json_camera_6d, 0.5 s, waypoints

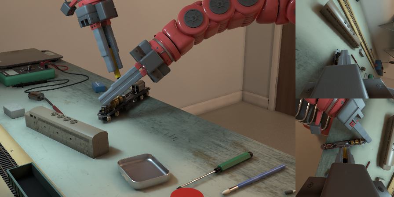R -74 -74 822, 31 94 17, -64 34 -69, 10. L -85 1 751, -76 65 -7, -63 -76 -14, 0. Camera 1140, -3 -95 -32
{"right": {"position": [-0.074, -0.074, 0.822], "rotation": [0.706, -0.103, -0.700, -0.638, 0.336, -0.693], "gripper": 0.010}, "left": {"position": [-0.085, 0.001, 0.751], "rotation": [0.140, 0.062, -0.988, -0.635, -0.760, -0.138], "gripper": 0.000}}

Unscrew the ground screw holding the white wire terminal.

{"right": {"position": [-0.073, -0.073, 0.822], "rotation": [0.779, -0.138, -0.612, -0.550, 0.318, -0.772], "gripper": 0.001}, "left": {"position": [-0.085, 0.003, 0.752], "rotation": [0.138, 0.063, -0.988, -0.639, -0.757, -0.137], "gripper": 0.000}}
